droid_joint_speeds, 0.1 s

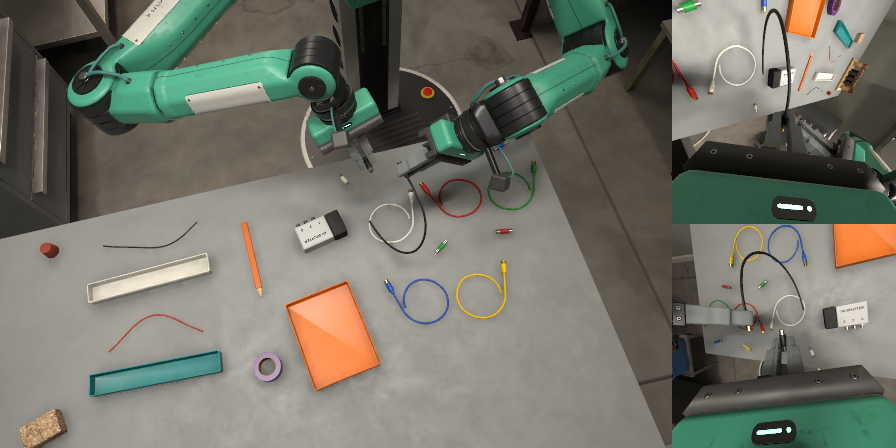R joints 72 62 -64 132 -100 85 66, 484 -226 190, 29 22 -93, 5 -97 -22, 9. L joints 57 6 -52 94 -99 79 -111, 529 -167 185, -17 -73 -66, 3 -68 74, 10. Torso joints 614. Camera 915 -365 974, -39 6 -92, 34 94 -9

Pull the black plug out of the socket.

[-0.02, 0.51, -0.29, -0.12, -0.15, -0.33, -0.39, 1.00, 0.11, -0.26, -0.22, -0.15, -0.21, 0.43, 0.13, 1.00, 0.004]
